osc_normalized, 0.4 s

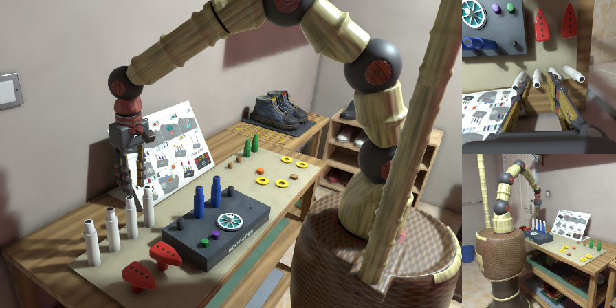R 593 302 220, -1 1 -100, 3 100 1, 36. Camera -85 816 741, 51 -73 -45, -80 -60 6

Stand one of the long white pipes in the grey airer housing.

[0.156, 0.328, -0.142, 0.000, 0.000, 0.000, 0.46]
